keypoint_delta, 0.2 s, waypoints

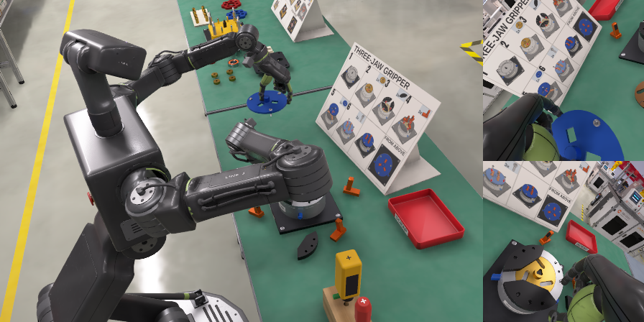R 20 893 959, 0 100 0, 100 0 1, 27, tips 16 18 124, 15 76 125, 6 44 68, -10 41 60, -22 40 55. L 6 851 1349, -16 99 2, -97 -16 16, 48, tips 15 -4 125, 15 -90 126, 6 -45 63, -10 -43 56, -22 -42 51. Base. Camera 1003, -8 63 77, 99 12 0

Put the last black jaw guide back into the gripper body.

R510512468501500509499500492t500500500i500500500m500500504r500500504l500500502 L501499499513503499485498503t501480499i501521499m500500500r500500500l501501500 B500500500
